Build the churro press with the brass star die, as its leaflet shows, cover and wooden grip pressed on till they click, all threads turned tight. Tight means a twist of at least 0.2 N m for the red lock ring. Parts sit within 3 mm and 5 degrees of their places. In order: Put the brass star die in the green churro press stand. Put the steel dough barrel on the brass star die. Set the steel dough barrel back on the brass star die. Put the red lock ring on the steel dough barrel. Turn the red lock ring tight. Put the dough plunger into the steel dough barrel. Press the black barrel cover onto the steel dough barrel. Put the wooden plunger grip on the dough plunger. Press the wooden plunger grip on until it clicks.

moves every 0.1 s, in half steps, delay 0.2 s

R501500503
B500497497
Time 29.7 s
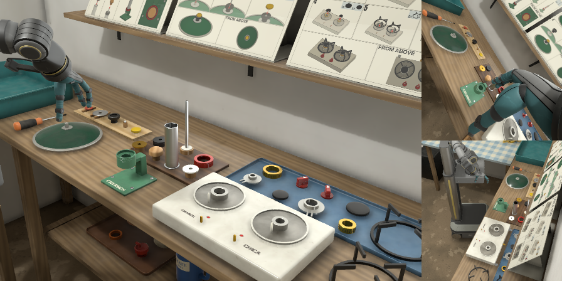C526 R421600495500600500536500593080t513490603i518589604m503590605e336553470

B499488491
B498475481
B497463472
B496452464
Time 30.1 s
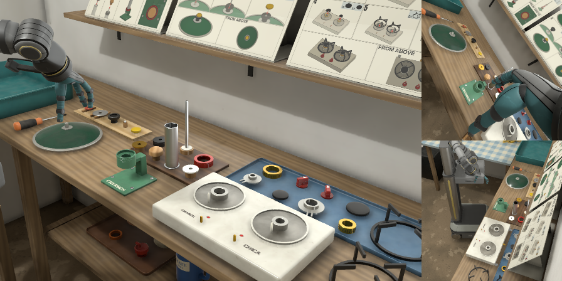C526 R423599493500600500537500593080t513490603i518589604m503590605e338553469

B495444457
B495438452
B494434448
B493432447
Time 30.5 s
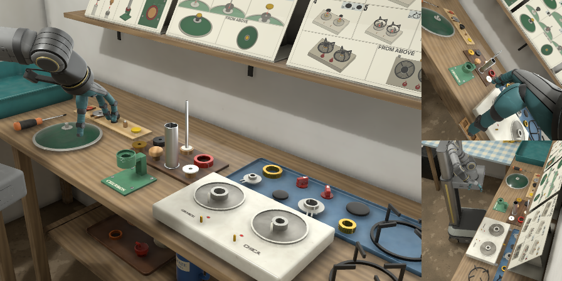C526 R441600472500600500547500588080t513490603i518589604m503590605e352553459

B493432448
B494436452
B495443456
B496451462
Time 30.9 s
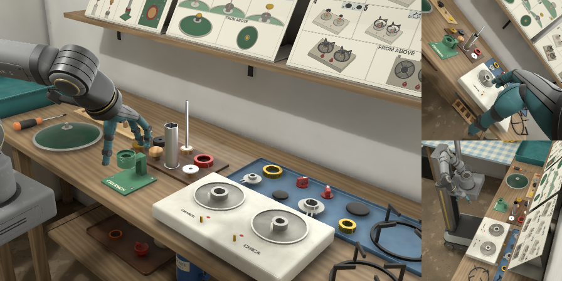C526 R462600441500600500560500580080t513490603i518589604m503590605e371553442

B497461470
B498473479
B499486489
hold
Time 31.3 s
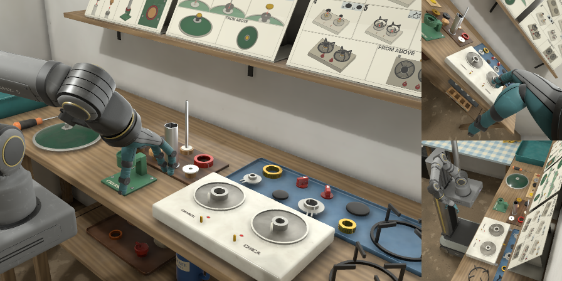C526 R474600418500600500567500574080t513490603i518589604m503590605e385553427

hold
hold
hold
R502500504
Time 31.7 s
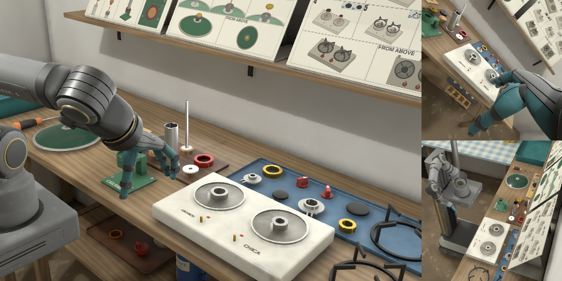C526 R474600416500600500568500573080t513490603i518589604m503590605e387553424

R498506522500498500500
R492512543500496500500t500502501i500498501m500497500
R487520575500492500500t500508501i500492501m500492500
R481526601500488500500t500511501i500489501m500488500
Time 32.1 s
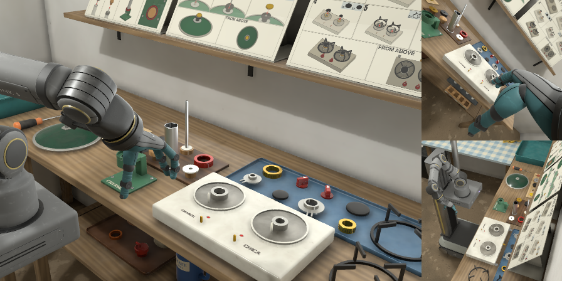C526 R474600417500600500568500573080t513490603i518589604m503589605e386553424

R477530620500486500500t500506500i500493500m500490500
R476534628500484500500t500504500i500496500m500495500
R476534630500482500500t500504500m500499500
R476536628500480502500t500518500i500489500m500495499
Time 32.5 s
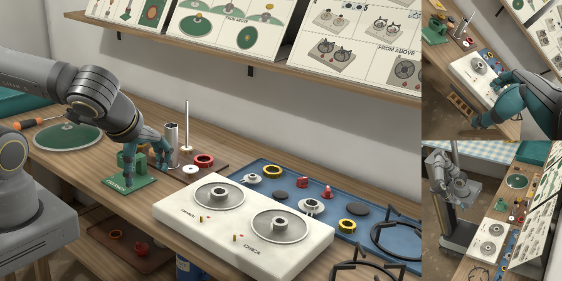C526 R471605434501600500563500578066t513499604i518578605m503578605e382551429

R474534628502480502500t500505500i500498500m500498500
R474536628502478500500t501516499i500490500m500494500
R474536628502478500500t500493500i500504500m500501501
R476536628500478500500m500502500
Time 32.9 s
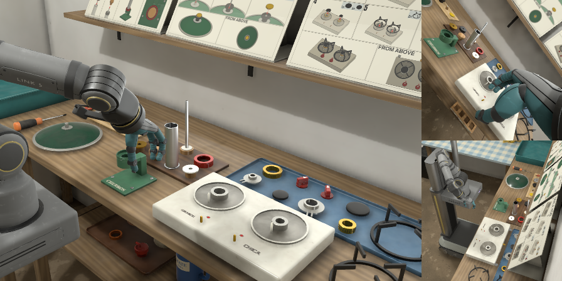C526 R467611457500600500554500584051t513510605i518572606m503574605e379550432

R476536628500478500500
R476536630500476500500
R474536628502476500500
R474538628502476500500
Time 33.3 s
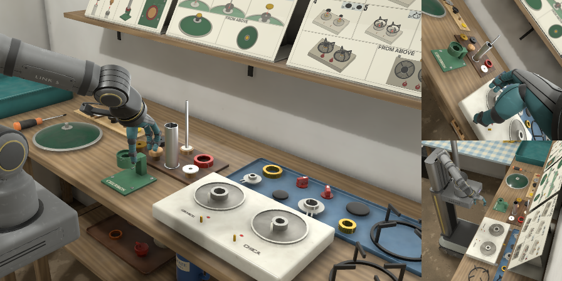C526 R463617479500600499542501591058t513504605i518575606m503575605e382549434

R476538628502476500500
R476538628502476500500
R478538629502476500500
R476538626502476500500
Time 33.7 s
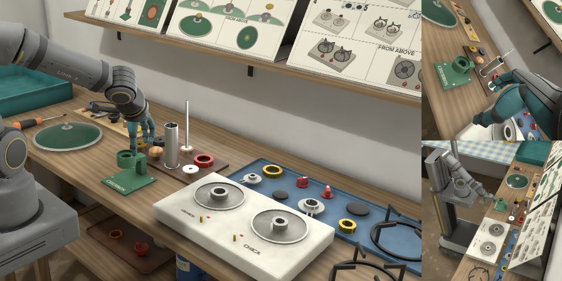C526 R458624501500600499528501596059t513503605i518575606m503576605e390546440

R476538626502476498500
R478536629502478498500
R478538629502478496500
R480540629502478498500
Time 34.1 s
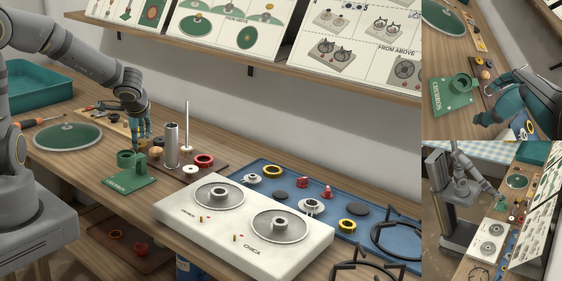C526 R454631523499600499514501599059t513503605i518575606m503576605e397543458

R478542629502478498500
R478544629502480500500
R476546628502480500500
R476548624502482500500
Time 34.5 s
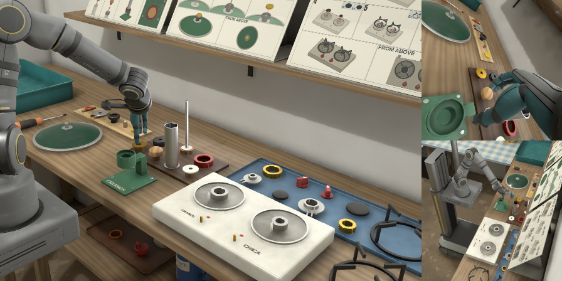C526 R450638545500600499501501600059t513503605i518575606m503576605e395548486

R479550619502484498500
R480550611504486498500
R484546587504488500500
R491538557e506544541
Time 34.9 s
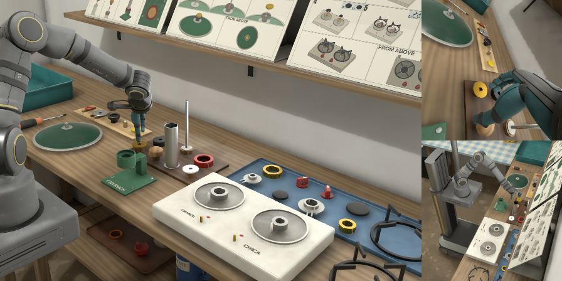C526 R447647566500600499491501600059t513503605i518575606m503576605e396558502

R497524530502496500500
hold
hold
hold
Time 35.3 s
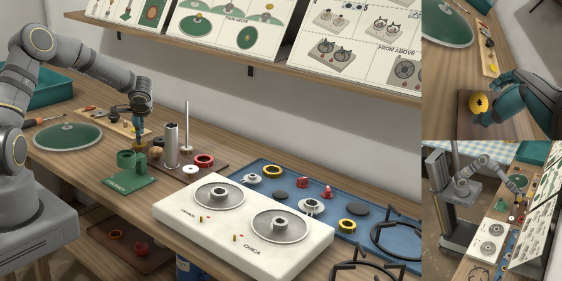C526 R445653576499600499487501599059t513503605i518575606m503576605e397566510

hold
hold
hold
R502496498
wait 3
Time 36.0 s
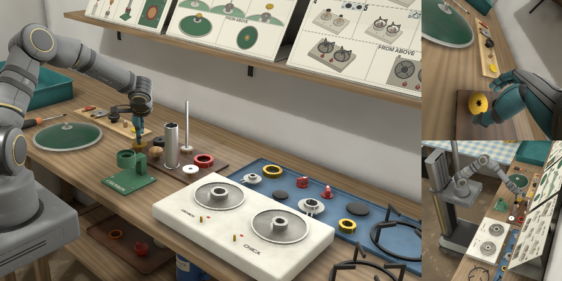C526 R445653576500600500486500599059t513503605i518575606m503576605e397567510

R500510498
R500522498500498498500
R500530498
R500530498t500502500i500499500m500497500
R502524498t500504500i500497500m500495500
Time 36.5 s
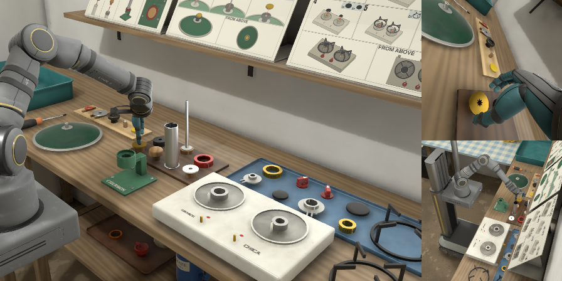C526 R445654576500600500486500599059t513503605i518575606m503576605e398567510

R500520498m500495500
Rt500504500i500497500m500495500
Rt500503500i500496500m500495500
Rt500503500m500495500
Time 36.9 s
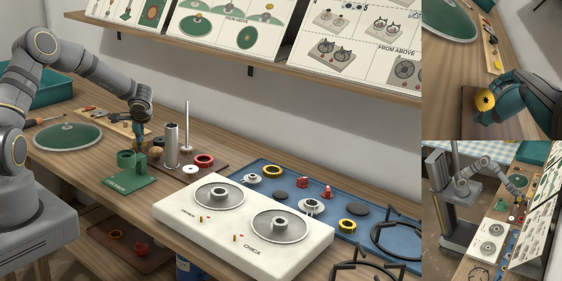C526 R445659576501600500486500599053t513506605i518573606m504571605e399569512

Rt500503500i500496500m500495500
Rt500504500i500496500m500495500
Rt500504500i500495500m500501500
Rt500500499i500495500m500501500
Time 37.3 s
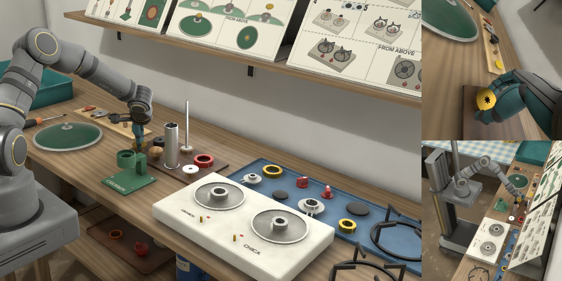C526 R445660576501600500486500599045t513510605i518569606m504566605e399569512

Rt500502500i500499500m500498500
Rt500506499i500496499m500496499
R502492498t500511499i500493499m500495499
R502478498
R501462492t500511499i500492499m500494499
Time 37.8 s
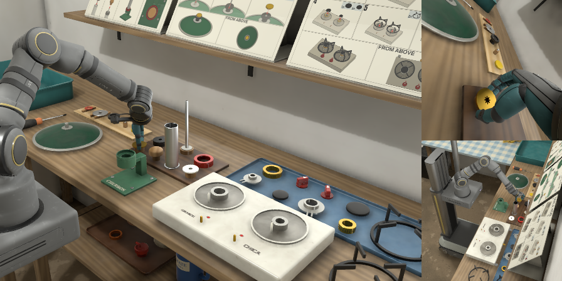C526 R445660576501600500486500599042t513511604i518566606m503566605e399569512

R500450480
R500442456500498500500i499493499
R501436426500496500500e485444446
R499434401500494502500e486436432
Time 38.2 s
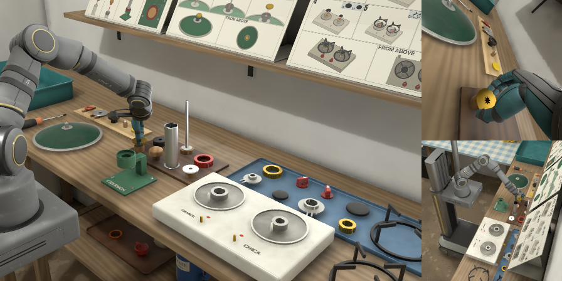C526 R445655574501600500486500599040t513512605i518565605m503565605e398566510

R496436387500494502500e487434418
R497440379500492502500e492436409
R498446375498492500500
R497458377498492502500
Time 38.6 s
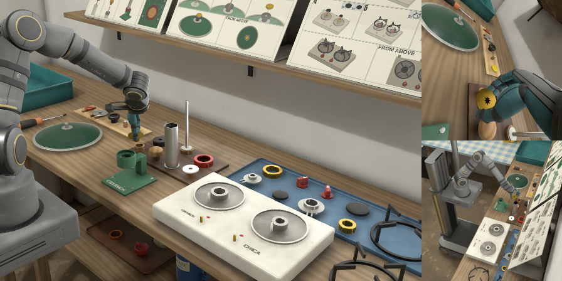C526 R444644560501600500483500599040t513512605i518565605m503565605e395556499

R497474383498494502500
R497494405498494502500
R498514436
R499522466
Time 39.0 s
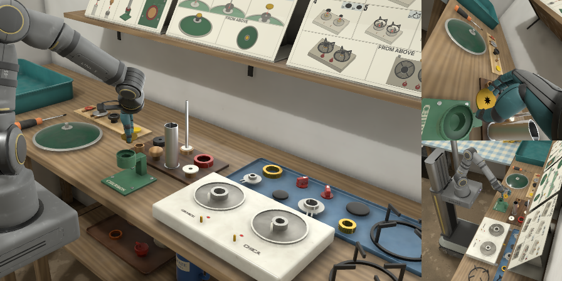C526 R443636539501600501479500598040t513512605i518565605m503565605e395546481

R501516486
hold
hold
hold
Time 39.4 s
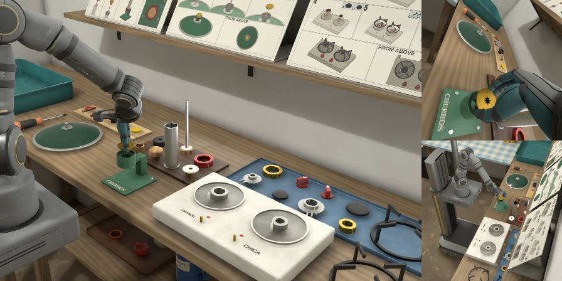C526 R443639531500600500477500597040t513512605i518565605m503565605e396545477

R502500500
hold
R500504500
R500514502500500498500
R498522500
R500524500500500498500
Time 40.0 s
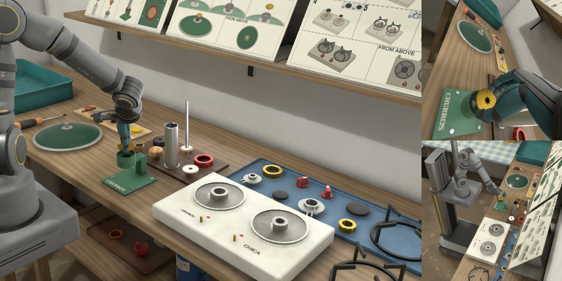C526 R443639530500600500477500597040t513512605i518565605m503565605e396545477

R500518500
hold
hold
hold
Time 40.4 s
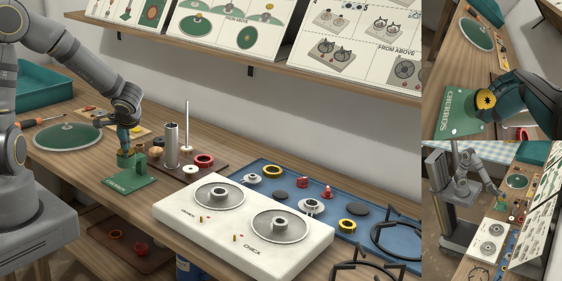C526 R442643531501600500477501597040t513512605i518565605m503564605e396546480

Rt501509499i500495500m500497500
Rt500503500i500498500m500499500
Rt500499500i500501500m500501500
R502502500500500500500t500499500i500501500
Rt500499500i500502500m500503500
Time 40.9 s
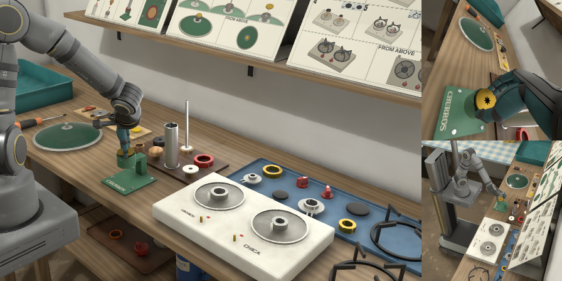C526 R442643531502600500477500597041t513511605i518565606m503564605e396546480

R502500500t500498500i500503500m500504500
Rt500495500i500506500m500508501
Rt500496500m500509501
Rt500498500m500504500
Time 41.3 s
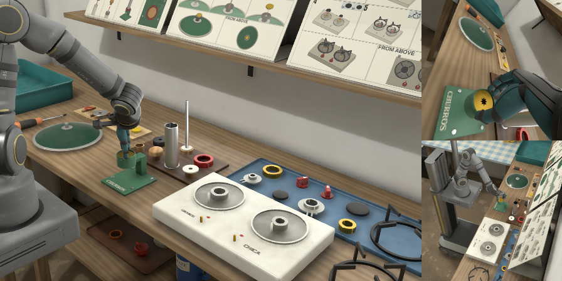C526 R442643531502600500477500597045t513509605i518567606m503566605e396546480

hold
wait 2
R508482505500502500500
R519464512500506500500
R543446530500512500500
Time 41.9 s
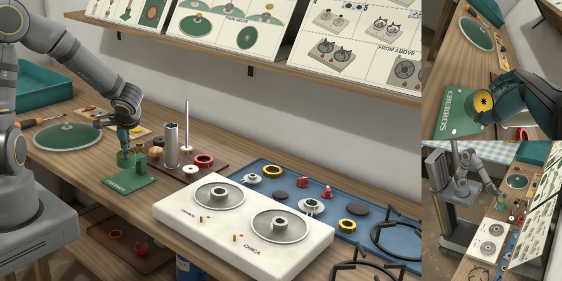C526 R442643531502600500477500597054t513506605i518572606m503573605e396546480

R566440546500518500500e499512534
R587440560500522502500
R596446567500526502500
R600460570502526502500
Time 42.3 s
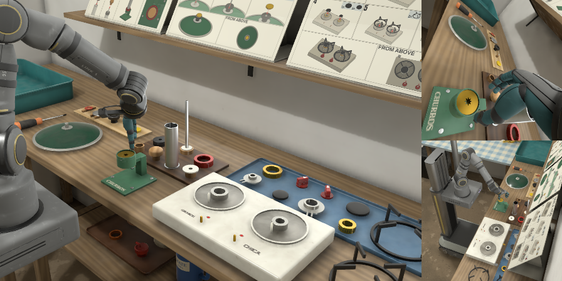C526 R448635535502600500483500599054t513506605i518572606m503573605e396546481

R594476567502524500500
R577494555502518500500
R557504539502512500500
R534506521
